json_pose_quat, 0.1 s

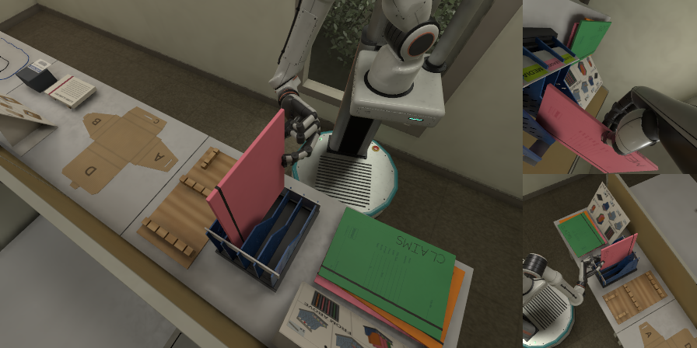R 517 -290 300, 96 -28 7, 28 96 0, 2, tips 21 55 176, 33 78 178, 8 78 178, -15 61 79, -31 60 72. Base. Camera 897 -220 874, -47 -17 -86, -26 97 -5
{"arm": {"position": [0.517, -0.290, 0.300], "rotation": [0.724, 0.096, 0.675, -0.102], "gripper": 0.002, "thumb": [0.021, 0.055, 0.176], "index": [0.033, 0.078, 0.178], "middle": [0.008, 0.078, 0.178], "ring": [-0.015, 0.061, 0.079], "little": [-0.031, 0.060, 0.072]}, "base": [0.000, 0.000, 0.000]}

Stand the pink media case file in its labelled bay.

{"arm": {"position": [0.518, -0.292, 0.286], "rotation": [0.723, 0.078, 0.679, -0.102], "gripper": 0.000, "thumb": [0.026, 0.088, 0.161], "index": [0.030, 0.062, 0.172], "middle": [0.007, 0.060, 0.168], "ring": [-0.015, 0.062, 0.079]}}
